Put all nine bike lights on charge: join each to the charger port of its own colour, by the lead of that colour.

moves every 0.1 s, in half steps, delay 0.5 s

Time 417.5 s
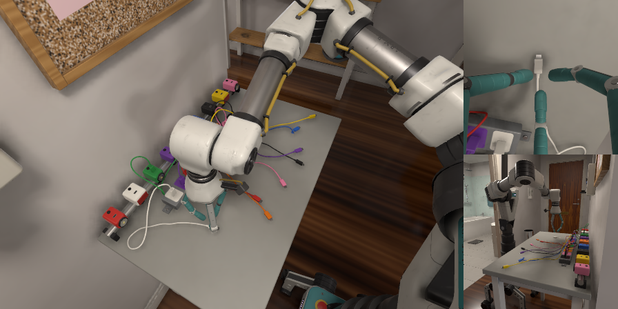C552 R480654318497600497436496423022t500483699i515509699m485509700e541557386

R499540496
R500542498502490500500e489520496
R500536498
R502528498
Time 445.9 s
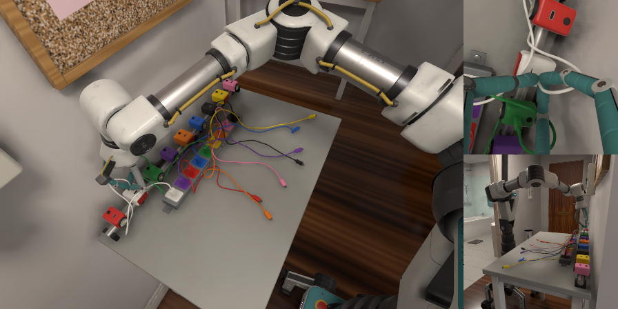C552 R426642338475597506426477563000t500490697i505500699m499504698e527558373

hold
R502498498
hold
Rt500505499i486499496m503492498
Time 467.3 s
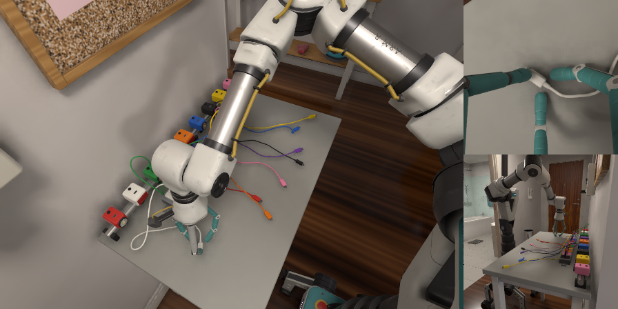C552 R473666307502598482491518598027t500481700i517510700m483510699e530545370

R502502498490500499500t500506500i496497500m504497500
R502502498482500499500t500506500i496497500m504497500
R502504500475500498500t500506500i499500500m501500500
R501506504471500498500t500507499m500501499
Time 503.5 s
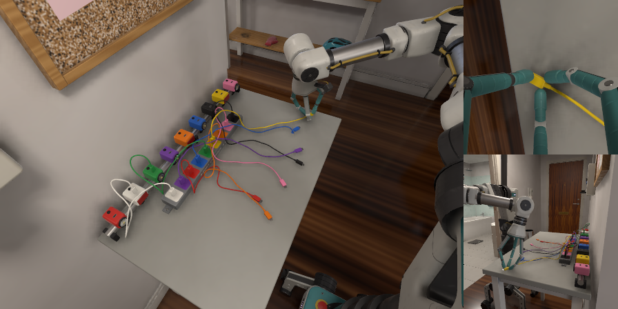C552 R566666427533594514414535464015t500484699i510505700m487507699e631578402

R491504495513500466500t500502499i493498497m506498498
R495500495509500478500t500504499i491497497m508497498
Rt500500502i503503502m496504502
hold
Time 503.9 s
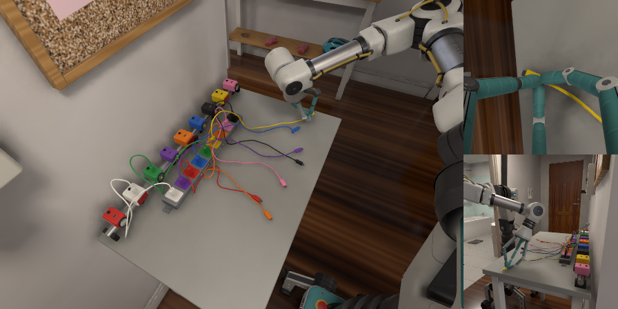C552 R566666427551583521423555468000t500494696i506501697m495501697e616575406

Rt500501501
Rt500504501
R500498498t500501500i498499500m501499500
Rt500505498i491495497m508496498
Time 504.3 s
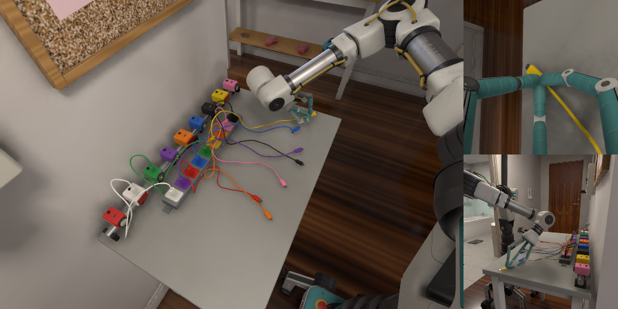C552 R566666427567569527436572473000t500493697i505502698m495502697e600574408

Rt500510496i485492494m514492495
Rt500509496m512493495
Rt500505498i491495497m508496497
R502496498499502504500t500504498i492496497m507496497
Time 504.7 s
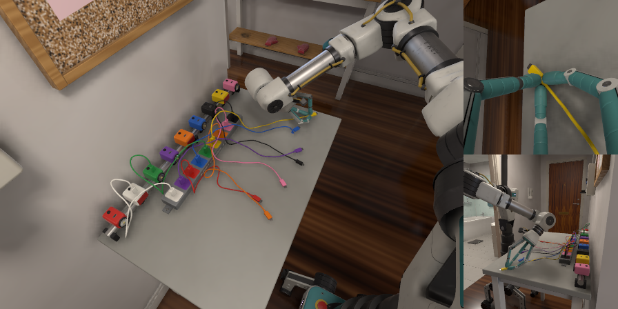C552 R566666427567568528437573474003t500496700i508504699m491505699e599574408

R504492499494510517500t500497500i498499498m502500499
R508490503490514530500t500490501i505504500m495503500
R513488504487512538500t500487502i508505501m493505501
R515490504486506542500t500491501i507505501
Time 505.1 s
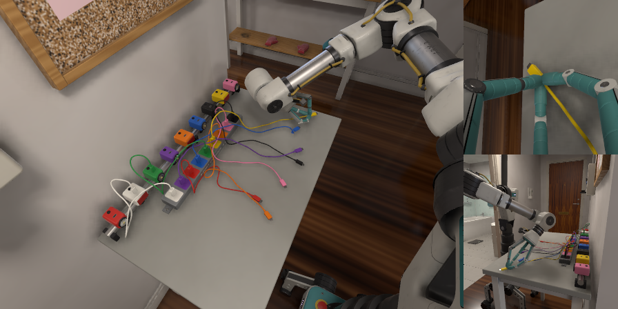C552 R566666427567569528437573474000t500497699i506503699m494504699e599574408

R517490504486502542500t500496500
R519492503488500540500i503503501m497502501
R521494503489500534500i503502500
R521496503492500527500i502502500
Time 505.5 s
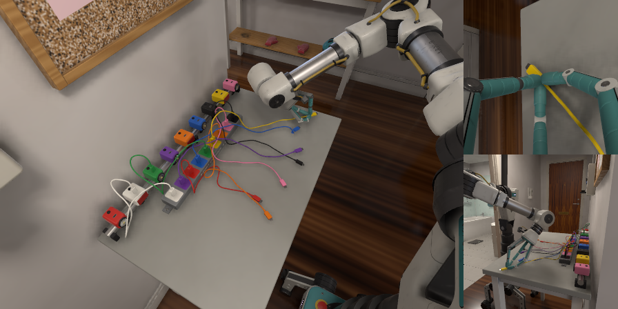C552 R566666427563574523430567475003t500493698i507503699m493504698e605574408

R519496503493500521500i502501500m499501500
R514498502495500519500i500500501
R512498502493500521500i500499500
R510498501495500521500i499499500
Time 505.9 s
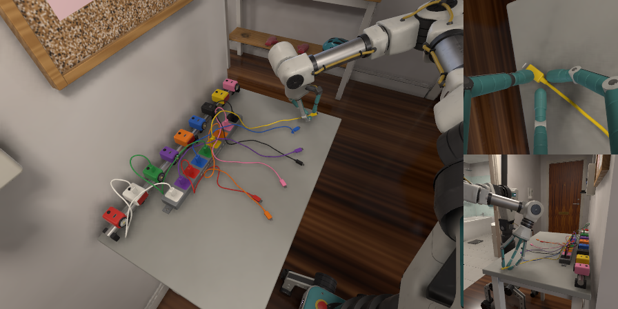C552 R567666427543589515416546472018t500484699i513508699m487507699e624577404

R508498501496500515500
hold
hold
Rm501500500
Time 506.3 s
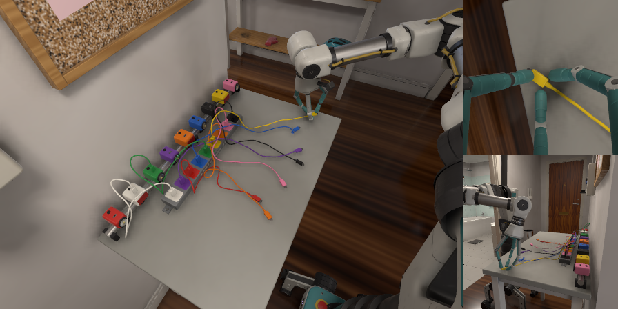C552 R569666428530595510410531470021t500484699i515509699m486508700e636580400

hold
hold
hold
R503498495501500496500m500499500
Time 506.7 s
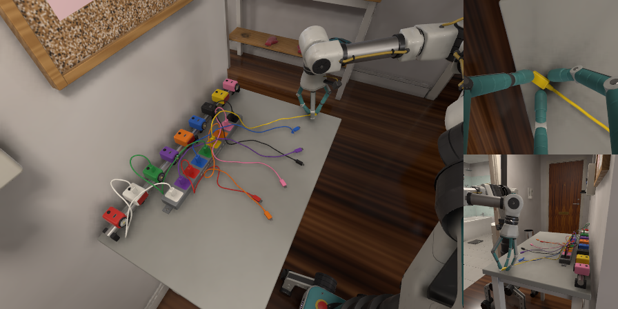C552 R570666428520598507407522469020t500484699i514508699m485509699e643582397

R506498497503500492500t500504499i494497498m505496498
R506498497503500492500t500508497i489494496m511493496
Rt500511496i485492494m515491494
R504498497m514493495
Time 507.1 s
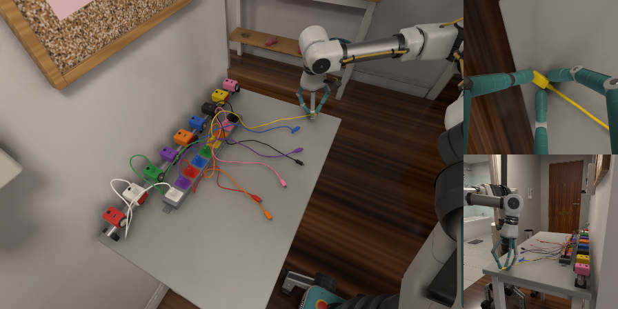C552 R570666428520598507407522469020t500484699i514508699m486509699e643582397

hold
Rm513494495
R502498498
hold
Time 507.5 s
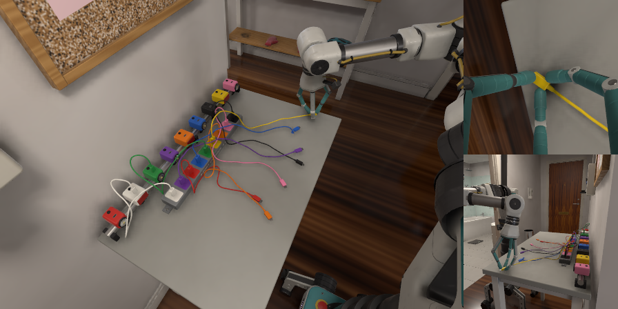C552 R570666428524597508408525469012t500487698i511506698m489506698e641581398

R500498498503500493500
R497498496504500485500
R493498497507500479500
R493498495509500476500
R493498495509500476500
R495500495508500475500
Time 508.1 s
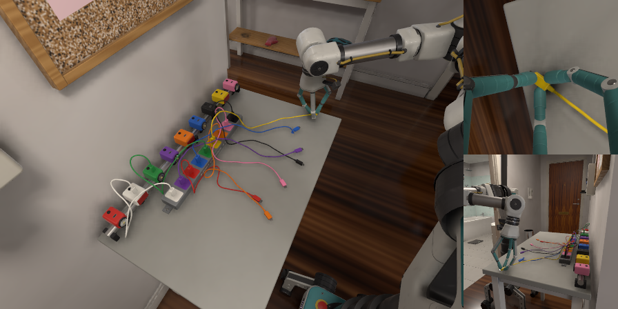C552 R571666429525597508408526469011t500488698i511505698m489505698e641581398

R493500495508500475500
R493500495508500473500
R493500495508500473500e432486518
R493500495508500473500
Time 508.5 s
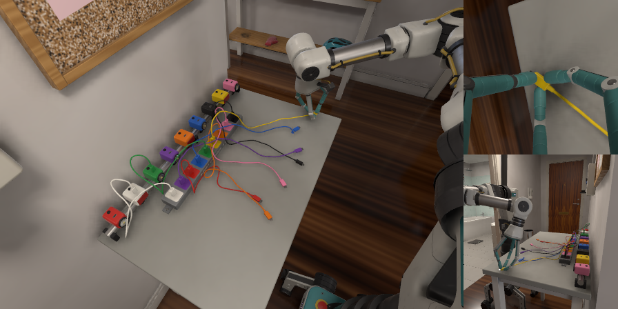C552 R571666429536593512412538471011t500488698i511505698m489505698e634579401

R491500495510500470500
R493502493512500468500e413492515
R493502495510500470500
R495500497509500478500
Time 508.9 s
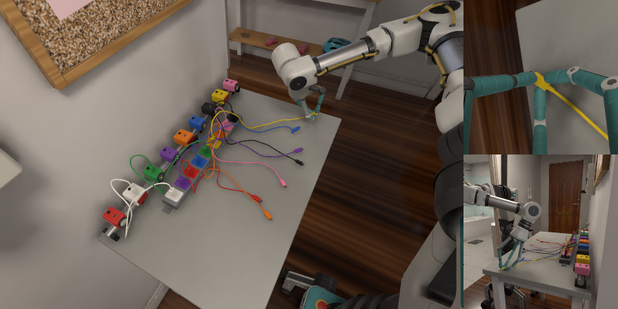C552 R571666428550585517419552473011t500488698i511505698m489505698e624577404

hold
R501498496503500495500
hold
hold
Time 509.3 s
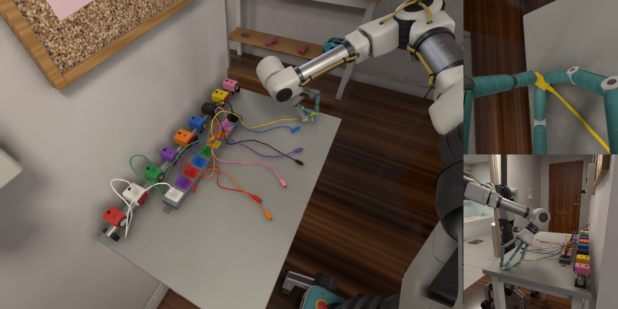C552 R570666428566572522432569477011t500488698i510505698m489504698e607575408

hold
hold
hold
R500492498
